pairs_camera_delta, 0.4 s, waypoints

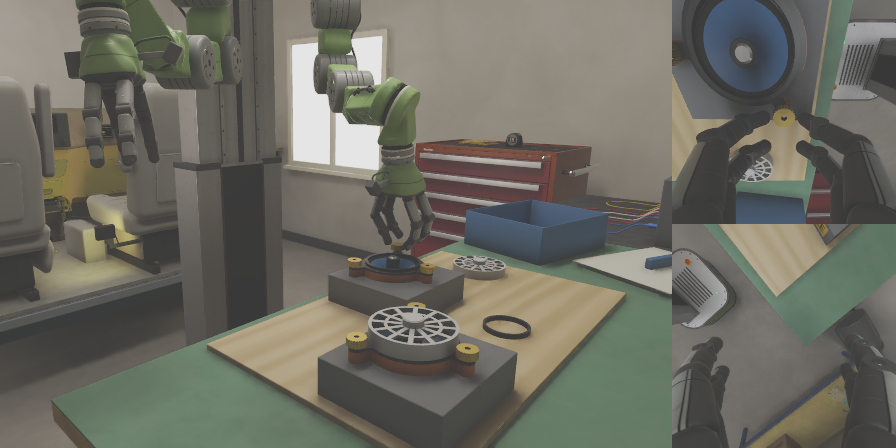R -273 -91 655, 12 98 15, 17 13 -98, 126, tips 18 -74 147, 18 74 147, -18 74 147, -18 -74 147. L 129 25 959, 10 93 35, -72 -17 67, 29, tips 18 22 147, 18 -23 147, -18 -22 146, -18 22 146. Base. Camera 351, 1 -97 -23

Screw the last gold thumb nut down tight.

R: position x=+0 y=+0 z=+0 ring ring_x=+0 ring_y=+0 ring_z=+0 | L: position x=-14 y=-1 z=+4 rotation rx=+0.6 ry=-53.7 rz=-13.0 grip=-1 thumb thumb_x=+0 thumb_y=+0 thumb_z=+0 index index_x=+0 index_y=-1 index_z=+0 middle middle_x=+0 middle_y=+0 middle_z=+0 ring ring_x=+0 ring_y=-1 ring_z=+0 | base forward=+1 left=-1 turn_left=+0.0
